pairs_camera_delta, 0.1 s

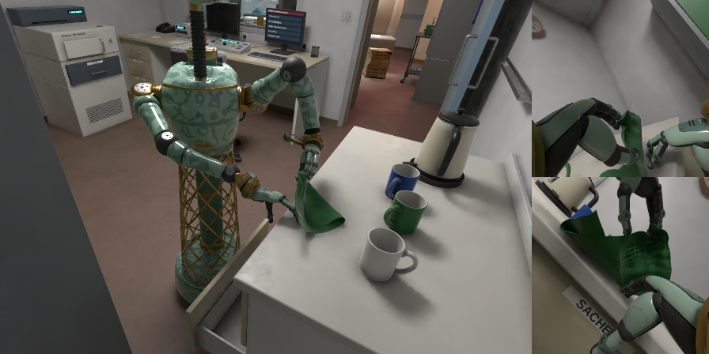R 53 121 865, 41 87 28, 77 -17 -61, 81, tips 13 -11 103, 18 88 104, 3 89 105. L 105 -3 845, -33 92 -21, -22 14 96, 42, tips 12 -12 104, 18 -68 105, 3 -67 105. Camera 1440, 6 -83 -56

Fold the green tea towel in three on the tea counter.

R: position x=-1 y=+3 z=+1 rotation rx=+0.4 ry=-0.1 rz=+0.6 grip=-8 thumb thumb_x=+0 thumb_y=+0 thumb_z=+0 index index_x=+0 index_y=-1 index_z=+0 middle middle_x=-2 middle_y=-4 middle_z=+1 | L: position x=+0 y=+0 z=+0 grip=+1 thumb thumb_x=+0 thumb_y=+0 thumb_z=+0 index index_x=+0 index_y=+0 index_z=+0 middle middle_x=+0 middle_y=+0 middle_z=+0
